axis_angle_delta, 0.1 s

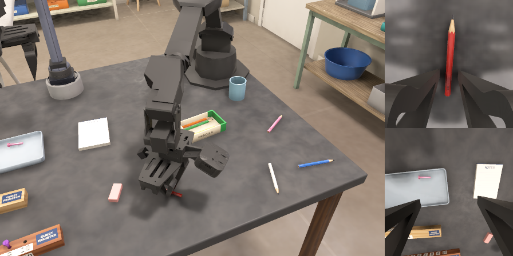R 235 -62 183, -3 3 -100, -3 100 4, 66. L 493 194 13, 0 1 -100, -74 68 1, 21. Camera 904 111 513, -74 24 -63, 32 95 -2

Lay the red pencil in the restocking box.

right position: 0.0 0.0 0.0
left position: 0.0 0.0 0.0; rotation: -0.08 -0.37 0.92 0.4; gripper: 0.0
